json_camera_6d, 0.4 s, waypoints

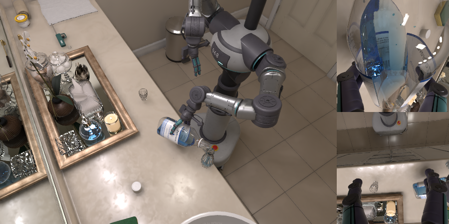R 84 -180 922, 0 56 83, 51 72 -48, 83, tips 0 -50 96, 8 49 97, -8 49 97. L 36 72 926, -45 78 42, -59 9 -80, 63, tips 0 38 97, 8 -36 97, -8 -36 97. Camera 918, 0 -55 -83
{"right": {"position": [0.084, -0.180, 0.922], "rotation": [0.863, -0.419, 0.282, 0.505, 0.719, -0.478], "gripper": 0.083, "thumb": [0.000, -0.050, 0.096], "index": [0.008, 0.049, 0.097], "middle": [-0.008, 0.049, 0.097]}, "left": {"position": [0.036, 0.072, 0.926], "rotation": [0.667, 0.613, -0.423, -0.592, 0.091, -0.801], "gripper": 0.063, "thumb": [0.000, 0.038, 0.097], "index": [0.008, -0.036, 0.097], "middle": [-0.008, -0.036, 0.097]}}

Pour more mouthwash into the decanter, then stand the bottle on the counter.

{"right": {"position": [0.084, -0.180, 0.922], "rotation": [0.863, -0.418, 0.283, 0.505, 0.719, -0.478], "gripper": 0.083, "thumb": [0.000, -0.050, 0.096], "index": [0.008, 0.049, 0.097], "middle": [-0.008, 0.049, 0.097]}, "left": {"position": [0.036, 0.069, 0.923], "rotation": [0.670, 0.637, -0.381, -0.564, 0.103, -0.820], "gripper": 0.048, "thumb": [0.000, 0.015, 0.095], "index": [0.008, -0.018, 0.096], "middle": [-0.008, -0.017, 0.096]}}
